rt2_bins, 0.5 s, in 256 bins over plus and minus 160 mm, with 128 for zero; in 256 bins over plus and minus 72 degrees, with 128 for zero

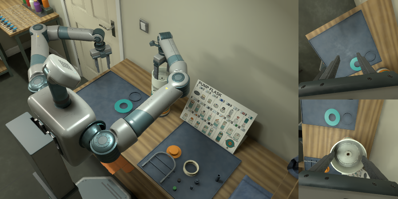R 706 6 337, 0 0 -100, 100 0 0, 104. L 540 387 257, 0 0 -100, 95 -31 0, 64. Base. Camera -221 -744 1393, 50 46 -73, 69 -72 1

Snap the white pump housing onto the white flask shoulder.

0 128 128 114 128 128 128 29 128 128 128 128 128 128 128 128 128 128
